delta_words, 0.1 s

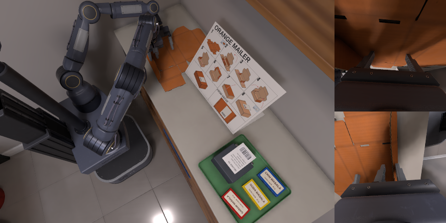R -123 808 684, 0 100 0, -92 0 -40, 28. L -69 847 763, 25 78 -58, 92 0 39, 90. Base. Camera 865, -6 91 40, 100 6 0

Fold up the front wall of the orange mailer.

R left 20 up 1 near 8 tipaway 0 open 3 L left 1 down 21 near 2 tipaway 1 open 1 B500500500
